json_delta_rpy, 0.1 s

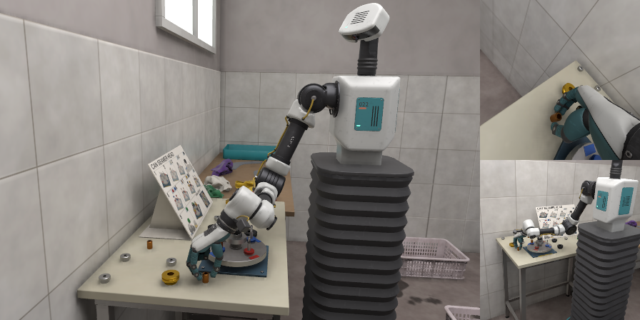R 403 -482 875, 0 0 -100, 26 -96 -1, 22, tips 15 28 124, 24 65 125, 7 65 125, -10 40 66, -21 39 60. Base. Camera 1303 -315 1379, -98 -9 -20, -9 100 2

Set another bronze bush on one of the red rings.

{"arm": {"grip": 0.16, "thumb": {"thumb_x": 0.1, "thumb_y": 2.7, "thumb_z": 0.0}, "index": {"index_x": 0.0, "index_y": -3.8, "index_z": 0.0}, "middle": {"middle_x": 0.0, "middle_y": -2.7, "middle_z": 0.0}}}
